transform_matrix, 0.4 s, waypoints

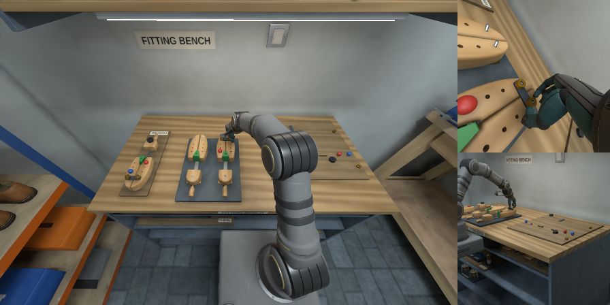R 590 153 60, -1 -2 -100, 95 32 -1, 12, tips 14 22 91, 14 57 92, 6 37 57. Base. Head 0 49. Camera 17 159 621, 65 0 -76, 0 -100 0
matrix: -0.319 0.948 -0.008 0.590 0.947 0.319 -0.019 0.153 -0.015 -0.013 -1.000 0.060; gripper: 0.012; thumb: 0.014 0.022 0.091; index: 0.014 0.057 0.092; middle: 0.006 0.037 0.057
base: 0.000 0.000 0.000
head: 0.001 0.862

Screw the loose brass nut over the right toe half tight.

matrix: -0.871 0.491 -0.002 0.592 0.491 0.871 -0.003 0.154 0.000 -0.003 -1.000 0.061; thumb: 0.014 0.023 0.091; middle: 0.005 0.037 0.062
